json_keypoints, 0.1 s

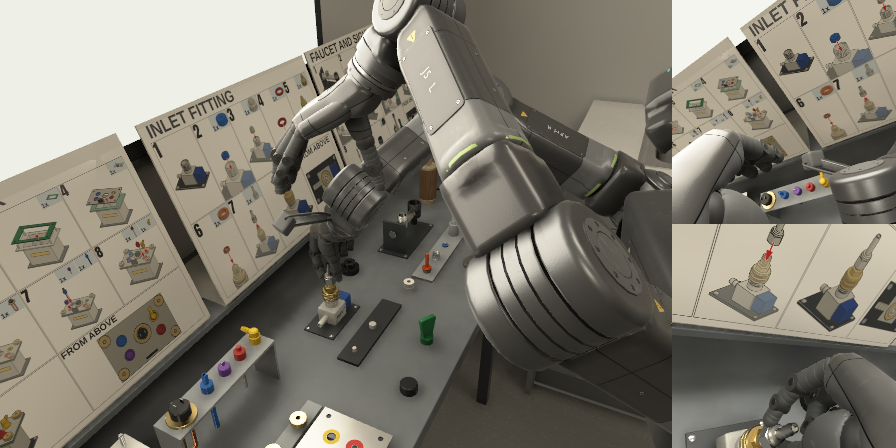R 556 -72 101, 0 -1 -100, 56 -83 0, 0, tips 4 40 124, 27 57 124, 6 45 72, -9 40 65, -21 40 58. L 500 67 350, 0 0 -100, -100 0 0, 96, tips 15 12 123, 21 -106 124, 4 -106 125, -13 -107 122, -28 -104 102. Base. Camera 340 647 638, 23 -83 -51, -97 -23 -6
{"right": {"points": [556.4, -71.3, 220.7, 550.8, -63.6, 100.6, 561.9, -80.3, 100.7], "thumb": [4.2, 39.6, 124.3], "index": [26.7, 56.8, 123.9], "middle": [6.2, 44.6, 72.3], "ring": [-9.4, 40.1, 64.5], "little": [-21.5, 39.7, 58.2]}, "left": {"points": [500.2, 67.4, 470.0, 441.9, 67.3, 350.2, 557.9, 67.4, 349.9], "thumb": [15.1, 12.0, 123.1], "index": [21.1, -105.6, 124.2], "middle": [4.0, -106.2, 125.3], "ring": [-12.5, -106.9, 121.5], "little": [-28.1, -104.4, 102.2]}, "base": [0.0, 0.0, 0.000]}

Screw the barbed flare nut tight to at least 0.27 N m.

{"right": {"points": [556.7, -71.3, 220.3, 551.1, -63.5, 100.2, 562.2, -80.2, 100.3], "thumb": [15.8, 47.2, 122.7], "index": [22.3, 49.0, 120.4], "middle": [6.2, 44.6, 71.8], "ring": [-9.4, 40.2, 63.8], "little": [-21.3, 39.7, 58.4]}, "left": {"points": [500.2, 67.4, 469.9, 441.8, 67.1, 350.1, 557.8, 67.3, 349.7]}}
